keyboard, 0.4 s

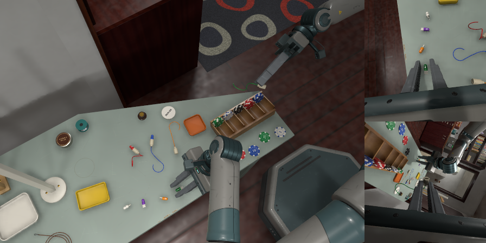R 239 828 454, -67 25 -70, 0 -94 -34, 13. L -17 989 152, -51 82 -26, -46 0 89, 24. Camera 1007, 0 93 36, 100 0 0

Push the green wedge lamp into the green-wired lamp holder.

R> x13 L> x24
